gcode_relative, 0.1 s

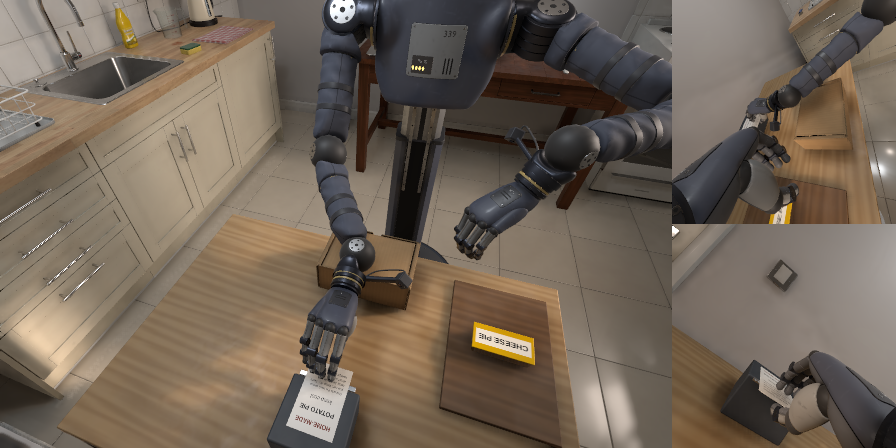R 767 -92 82, 70 -6 -71, 71 -6 71, 19, tips 15 29 124, 21 63 125, 4 64 125, -12 64 122, -27 66 109. L 505 130 188, 1 -1 -100, -51 86 -1, 30, tips 15 -24 124, 21 -69 125, 4 -70 125, -12 -70 122, -27 -72 109. Camera 1024 -12 680, -70 -18 -69, -24 97 -1

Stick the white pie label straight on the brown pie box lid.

T1 G91 G1 X-1.1 Y0.3 Z0.2 A0.0 B0.0 C0.0 S11.9
T1 M100 (index) 0.0 -1.1 0.0
T1 M100 (middle) 0.0 -1.1 0.0
T1 M100 (ring) 0.0 -1.2 0.0
T1 M100 (little) 0.0 -1.2 0.0
T2 G91 G1 X0.0 Y0.0 Z0.0 A0.0 B0.0 C0.0 S30.4
